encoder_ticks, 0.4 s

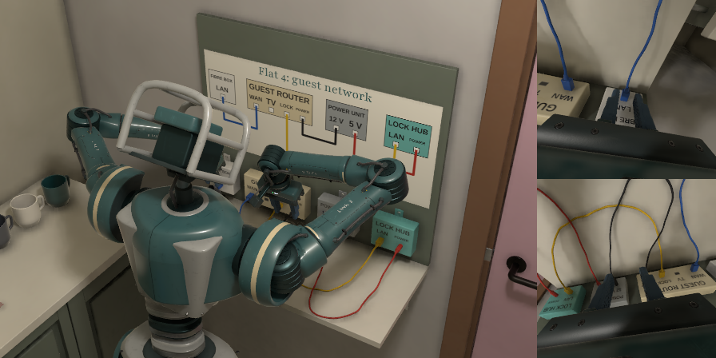R joints 109 25 -97 122 -93 84 -84, 385 -43 173, 31 0 -95, -2 100 0, 45. L joints 111 60 -117 115 -100 67 -123, 476 269 111, 32 0 -95, 0 100 1, 25. Torso joints 447. Base. Camera -884 -794 1284, 70 44 -56, 52 -85 -2
3286,2331,942,3432,988,3000,1092,45,3314,2727,712,3357,909,2810,646,25,447,0,0,2048

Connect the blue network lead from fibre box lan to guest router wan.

3286,2331,942,3431,988,3000,1092,45,3402,2827,758,3519,966,2929,686,45,447,0,0,2048
